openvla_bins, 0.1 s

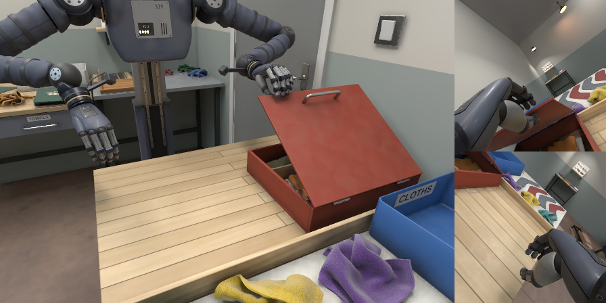R -309 6 734, 11 89 45, 67 27 -69, 27, tips 15 26 124, 21 68 126, 4 68 125, -12 69 122, -28 70 109. L 141 -159 802, 31 90 -31, -28 39 88, 17, tips 15 -31 125, 21 -62 126, 4 -62 125, -12 -63 122, -28 -64 109. Base. Camera 1304, 1 -89 -46

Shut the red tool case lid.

128 128 128 128 128 128 73 128 128 128 128 128 128 128 128 128 128 128 128 128 128 128 126 134 136 126 129 127 3 128 128 128 128 128 128 128 128 128 128 128 128 128 128 128 128 128 128
